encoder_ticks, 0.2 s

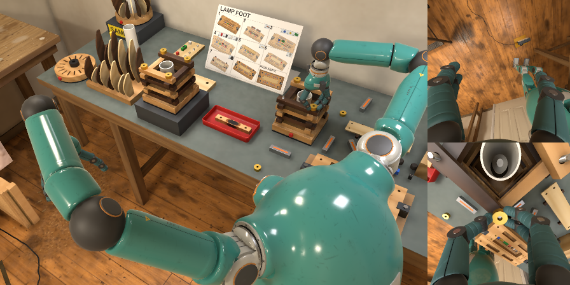R joints 102 96 -86 112 106 -86 144, 400 -373 182, -1 -1 -100, -30 -95 1, 15, tips 0 -17 145, 12 16 146, -12 16 146. L joints -8 138 19 77 136 -94 93, 401 457 358, 0 -1 -100, 0 -100 1, 126, tips 0 75 145, 12 -74 147, -12 -74 147. Torso joints 475. Base. Camera -316 449 1112, 60 -34 -73, -53 -84 -5
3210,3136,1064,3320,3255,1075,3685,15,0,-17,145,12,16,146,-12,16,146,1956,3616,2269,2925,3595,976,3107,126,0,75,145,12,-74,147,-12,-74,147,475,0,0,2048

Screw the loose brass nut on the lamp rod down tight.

3254,3140,1019,3318,3263,1083,3929,1,0,-8,141,12,10,144,-12,10,144,1969,3617,2262,2927,3596,974,3107,126,0,75,145,12,-74,147,-12,-74,147,473,0,0,2048
